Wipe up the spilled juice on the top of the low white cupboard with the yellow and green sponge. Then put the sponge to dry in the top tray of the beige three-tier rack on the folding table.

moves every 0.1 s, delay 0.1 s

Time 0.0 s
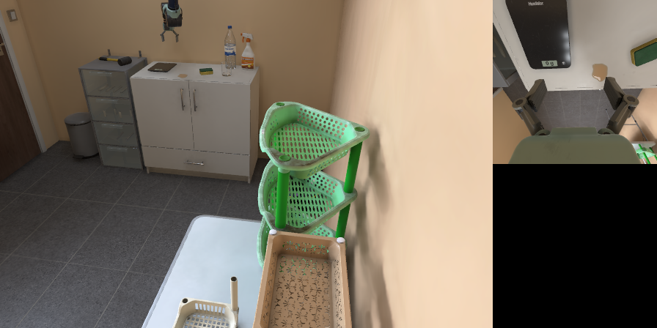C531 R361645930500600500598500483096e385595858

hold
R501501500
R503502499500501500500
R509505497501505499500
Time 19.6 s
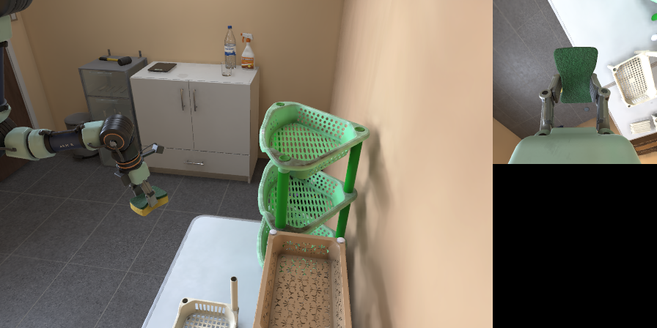C531 R429652457513598516577500436047e345598447

R538484461498514500500
R538484463498514500500
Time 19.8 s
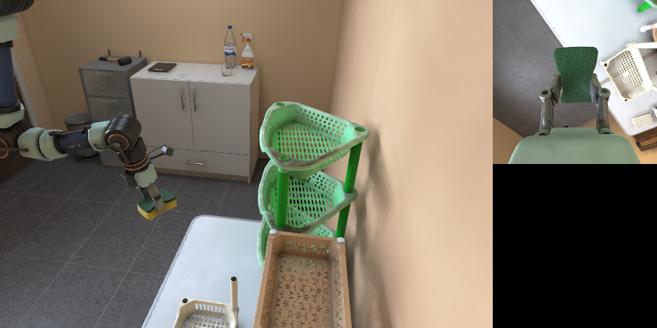C531 R437649449515598515571501429047e353601450

R539484464499514500500
R541485463499514500500
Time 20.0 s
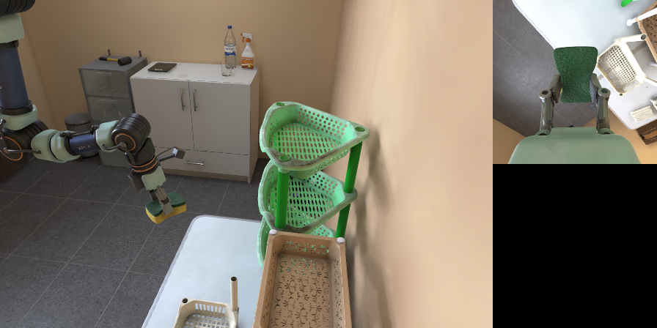C531 R445645441516598513563500422047e362602450

R542486464499514500500
R542487465500514500500
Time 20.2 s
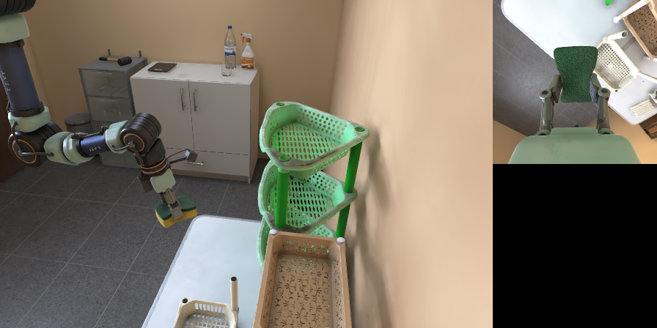C531 R454642433517598511554500416047e372603448

R541488467500513500500
R544487467499514500500
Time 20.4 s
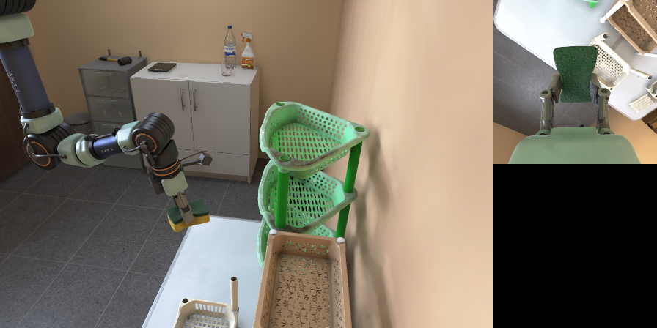C531 R463640425518598510545500411047e383603444

R543488470499514500500
R544489470499514500500
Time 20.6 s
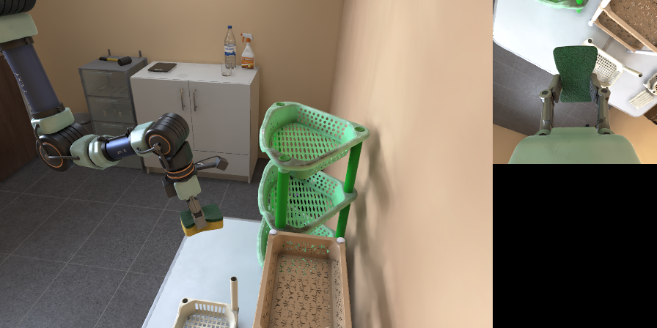C531 R472637418518598508536501407047e393601440

R546490470499513500500
R547491472500513499500
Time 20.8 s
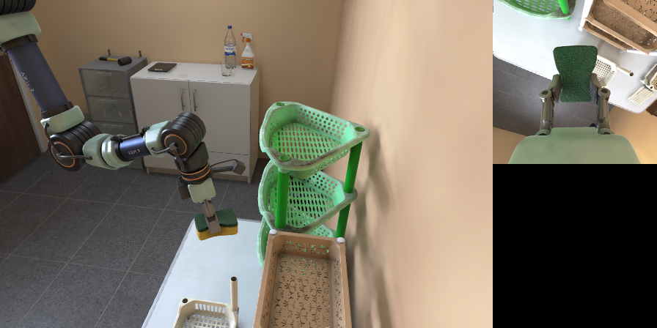C531 R482635412519598505526500403047e403598436

R548492473500514499500
R548493474499514499500
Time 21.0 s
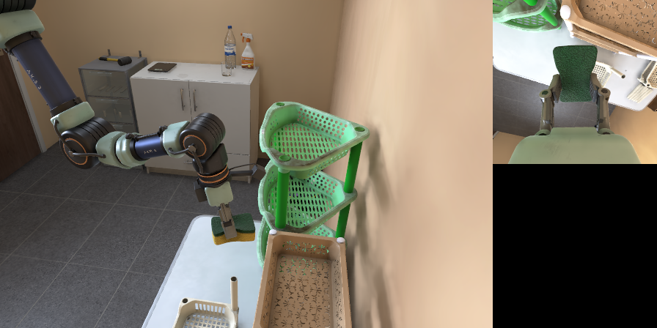C531 R492633405519598504516501401047e412593432

R550493475499514499500
R548494478499513500500
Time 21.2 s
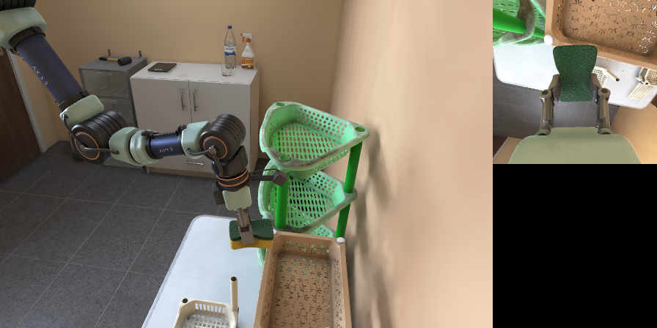C531 R503631399519598502506501400047e422587427

R547495480499512499500
R542496483499511499500
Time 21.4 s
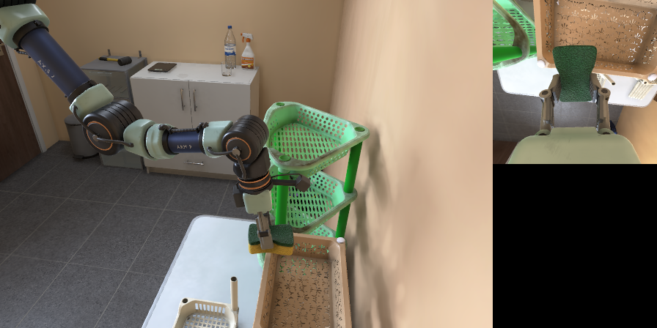C531 R513630395519598500496500400047e431579424

R531497487500508499500
R519498492500505499500
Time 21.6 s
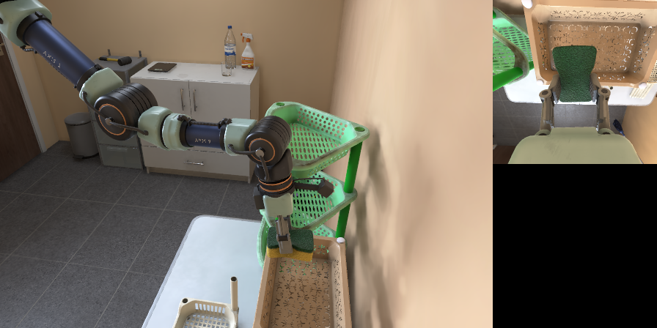C531 R522629390519598498487500401047e441568420

R509499496499503499500
R503501500
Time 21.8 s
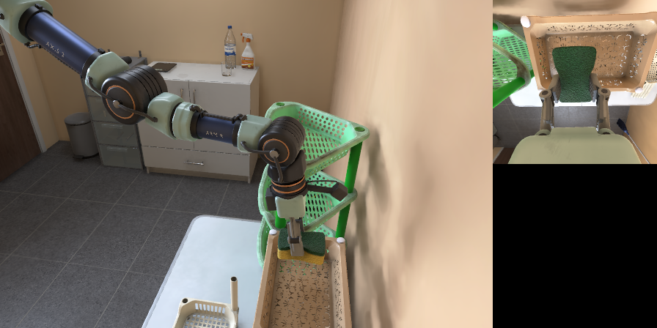C531 R527628388519598497483501401047e446559418

hold
hold
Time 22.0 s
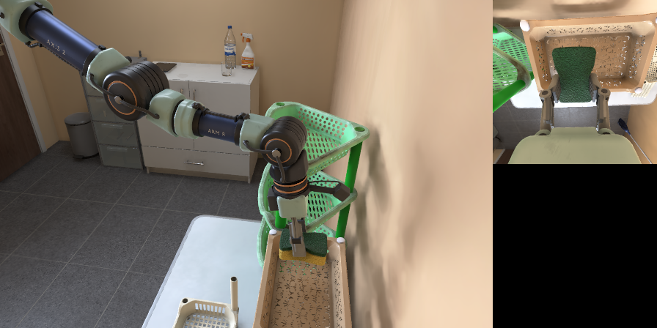C531 R528629388519598496482500402047e446558418

hold
hold
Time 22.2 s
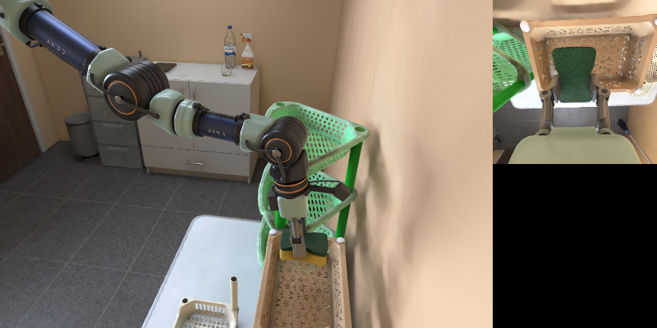C531 R528629388520598496482500402047e446558418

R500501500
R500505500e501502499
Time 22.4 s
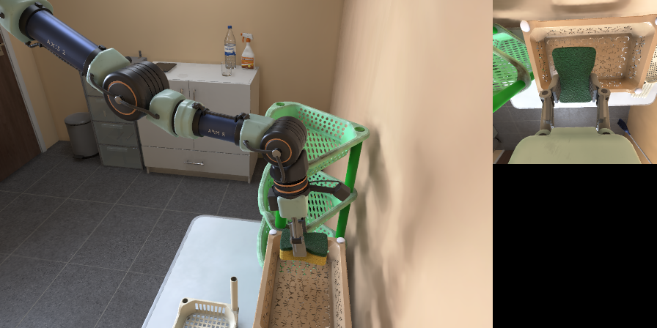C531 R528629388520598496482500402047e446558418

R500511500e501510499
R500518500e501516499
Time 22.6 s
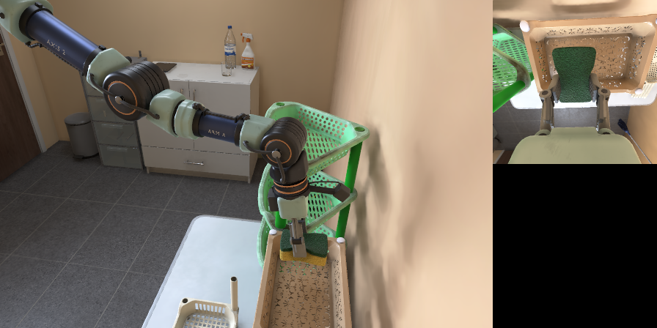C531 R528630388520598496482500402047e447558418

R500524500e502516499
R501523500e502516499
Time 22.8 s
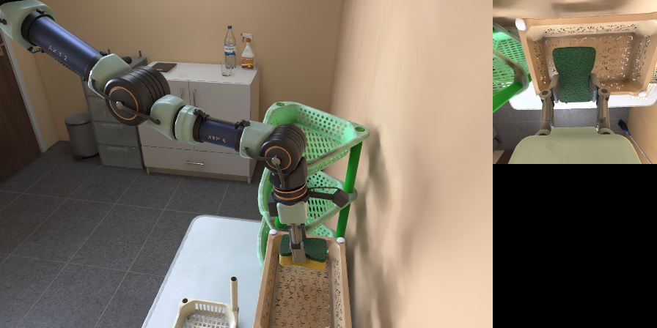C531 R528634388519598496482500402047e447562418

R500521500e501518499
R500518500e500519500
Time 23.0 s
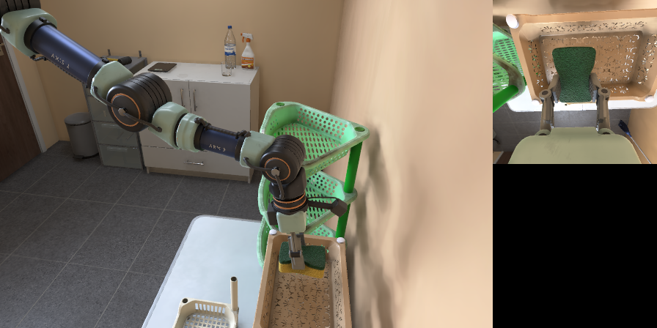C531 R528639388520598496482500402047e447565418

R500518500e500519500
R500518500e500520500
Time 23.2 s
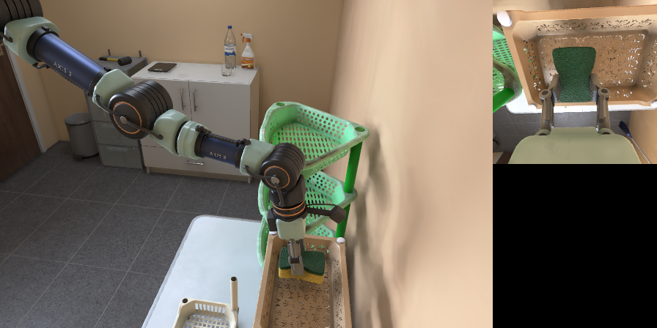C531 R528643388520598496482500402047e447569418

R500518500e500519500
R500518500e500519500
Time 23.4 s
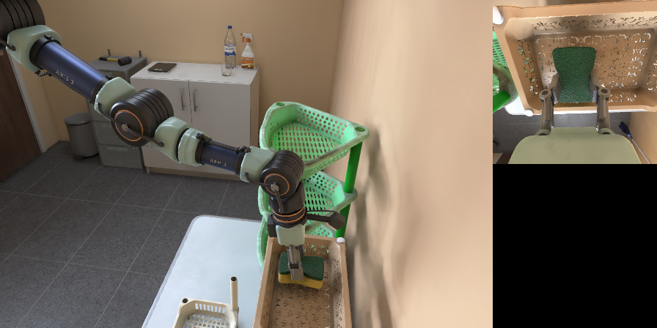C531 R528647388520598496482500402047e447573418

R500516500e500520500
R500511500e498522500
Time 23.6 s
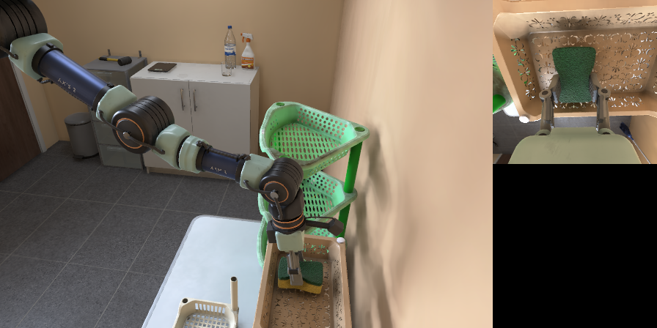C531 R528651388520598496482500402047e447577418

R500505500e500514500
hold
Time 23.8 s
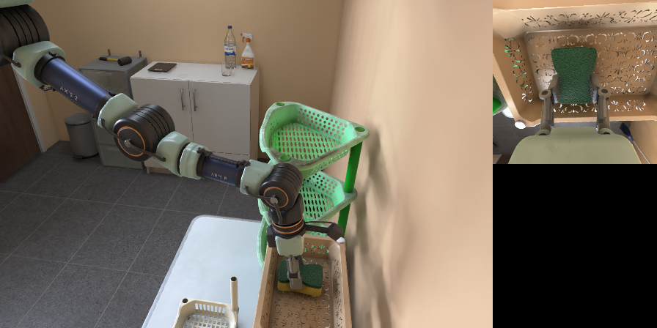C531 R528653388520598496482500402047e447582418

hold
hold
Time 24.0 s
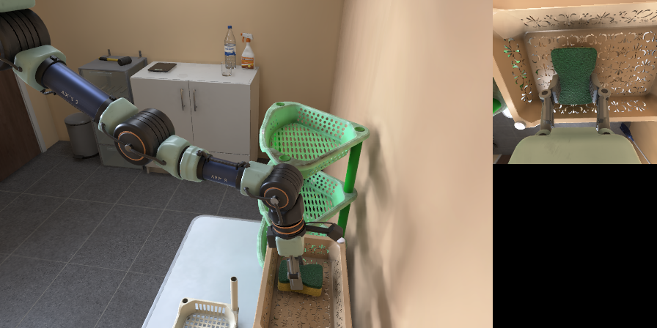C531 R528653388520598496482500402047e447583418

hold
R499502500500500500531
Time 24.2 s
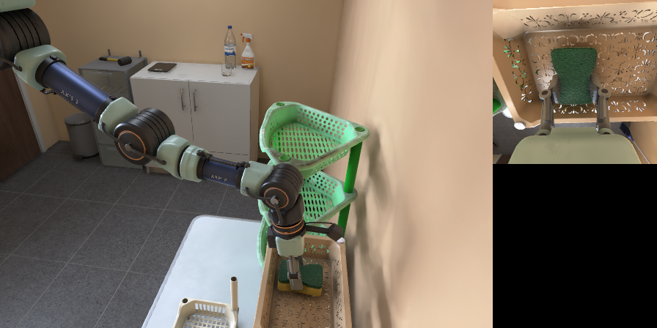C531 R528653388520598496482500402047e447583418

hold
hold
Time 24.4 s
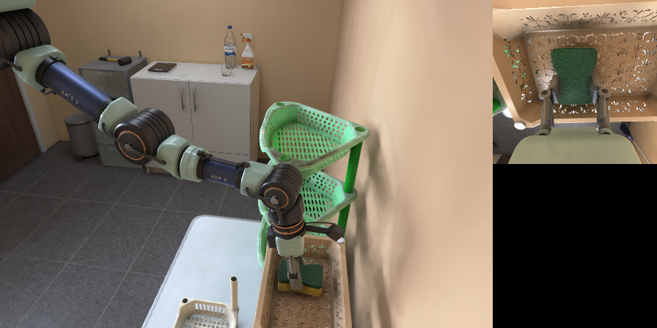C531 R528653388520598496482500402052e446583418

hold
hold
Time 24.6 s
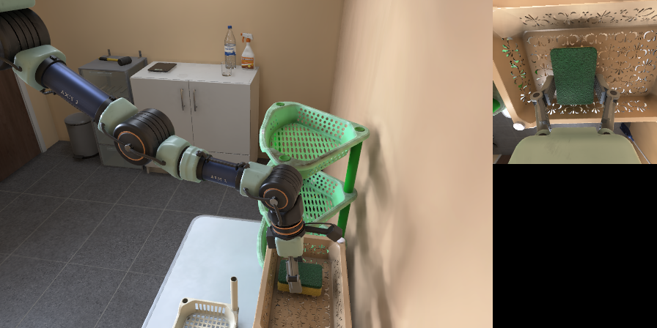C531 R528654388520598496482500402072e446583418

hold
R500499500
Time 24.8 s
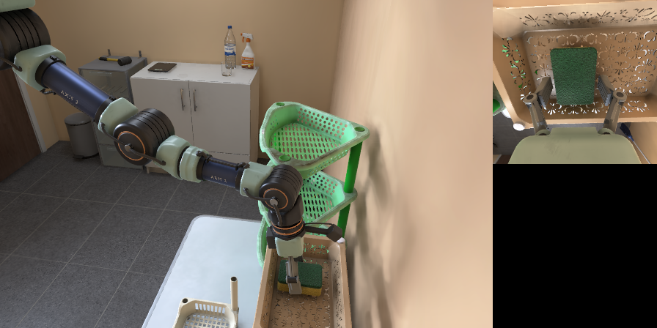C531 R528654388520598496482500402078e446583418

R500497500
R499492500
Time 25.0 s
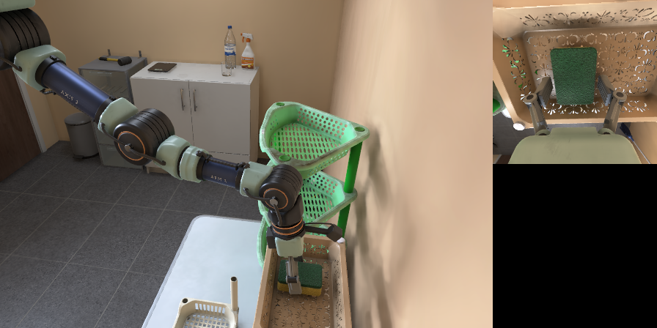C531 R528654388520598496482500402078e446584418

R497481501
R493471501
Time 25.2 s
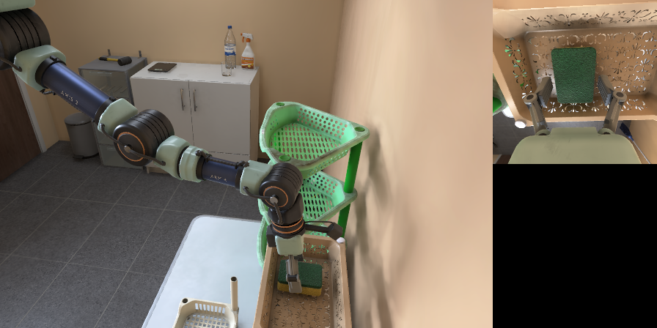C531 R528652388520598496482500402078e446585419

R488462502
R482459503
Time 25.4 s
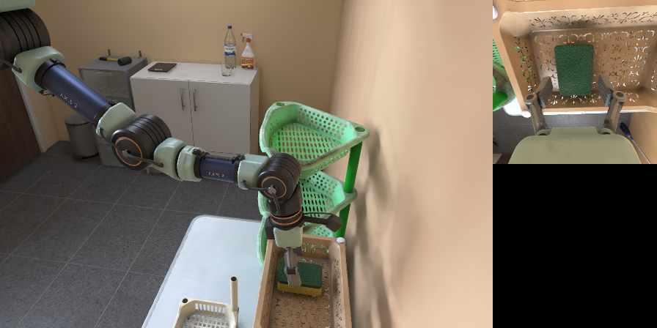C531 R526646389520598496482500402078e444588419

R476462505
R474468505
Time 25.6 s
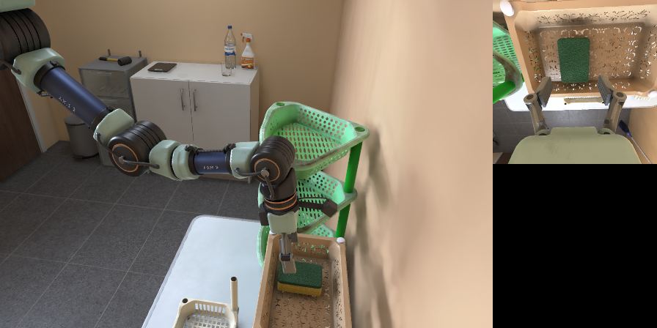C531 R523636389520598496482500402078e441592420

R476475505
R481482504
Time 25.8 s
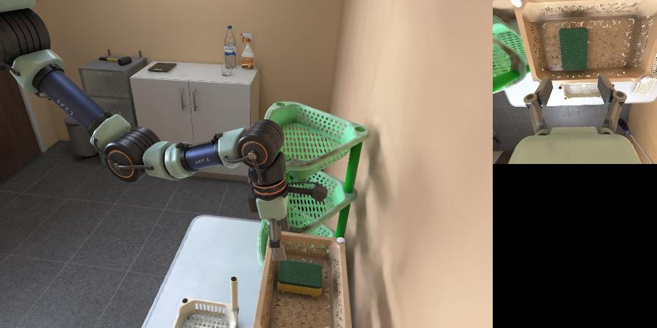C531 R517629390521598496482500402078e438596421

R488490502
R494496501
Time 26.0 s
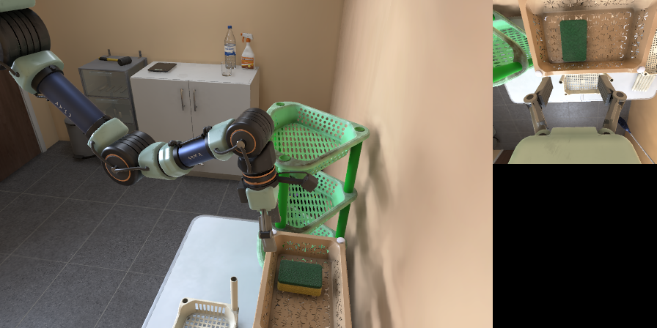C531 R513625391521598496482500402078e436598421

hold
hold
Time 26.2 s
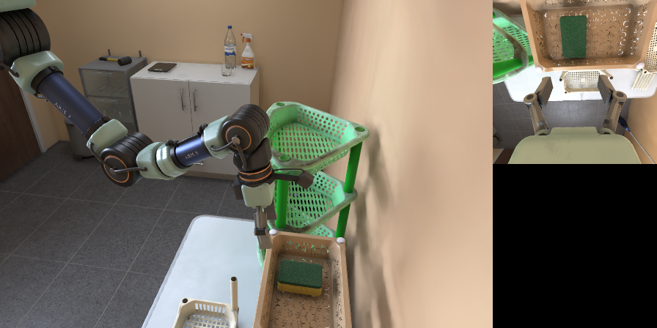C531 R511624391520598496482500402078e435599421

hold
hold
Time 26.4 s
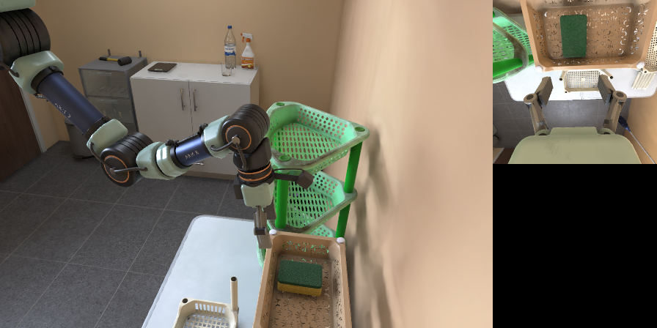C531 R511624391520598496482500402078e436599421

hold
hold
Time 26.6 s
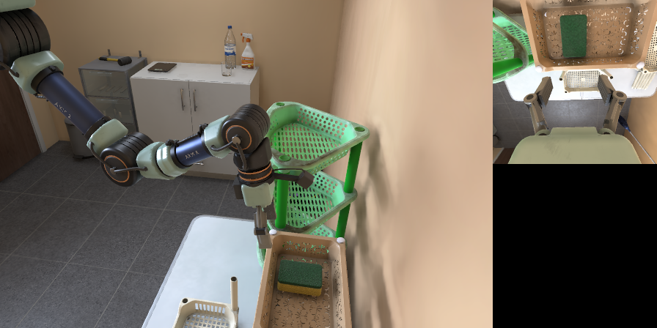C531 R511624391520598496482500402078e436599421

hold
hold
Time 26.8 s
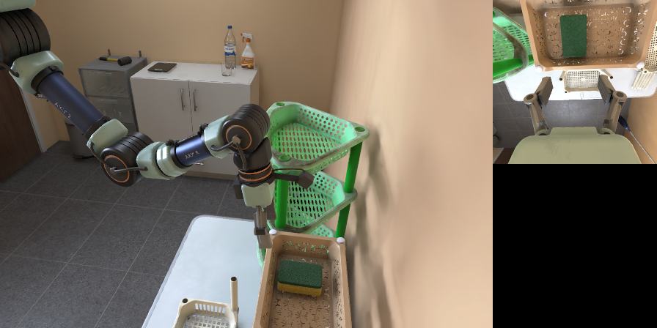C531 R511624391520598496482500402078e436599421

hold
hold
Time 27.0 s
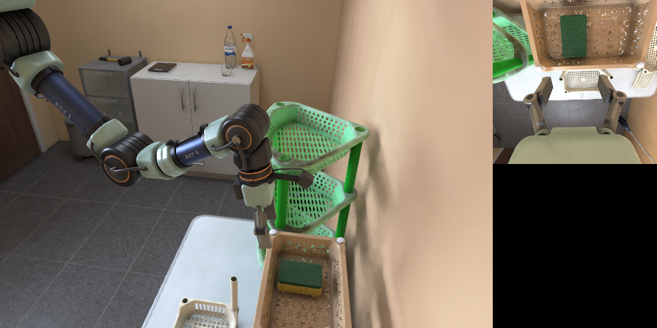C531 R511624391520598496482500402078e436599421

hold
hold
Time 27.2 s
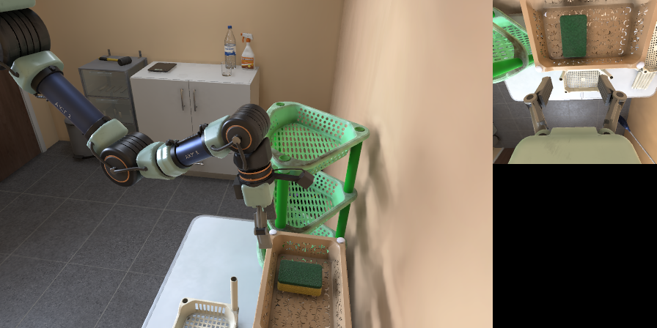C531 R511624391520598496482500402078e436599421

hold
hold
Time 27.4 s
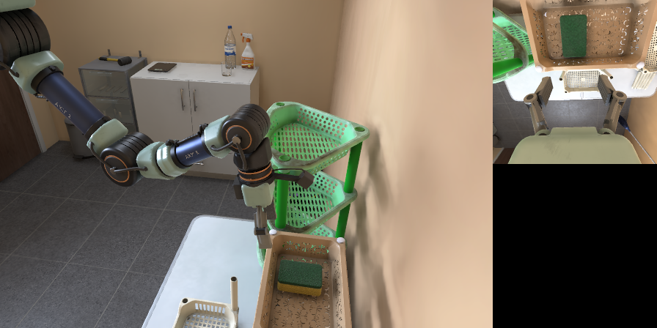C531 R511624391520598496482500402078e436599421

hold
hold
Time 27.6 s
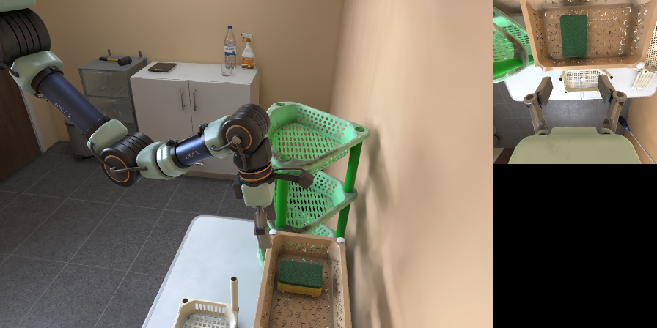C531 R511624391520598496482500402078e436599421

done
